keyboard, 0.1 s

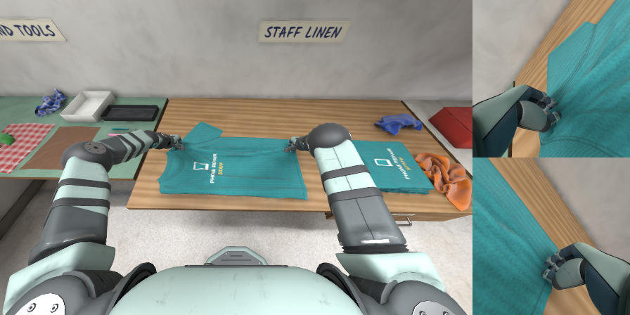R 290 678 520, 0 100 0, 3 0 100, 0, tips 14 37 102, 18 49 105, 3 49 105, -11 45 102. L -303 678 534, 0 100 2, -2 2 -100, 1, tips 15 -37 102, 19 -51 105, 4 -50 104, -11 -46 102. Base. Head 0 55. Camera 1491, 0 82 57, 100 0 0

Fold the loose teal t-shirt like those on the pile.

R> r3 s2 L> r4 s1 x1
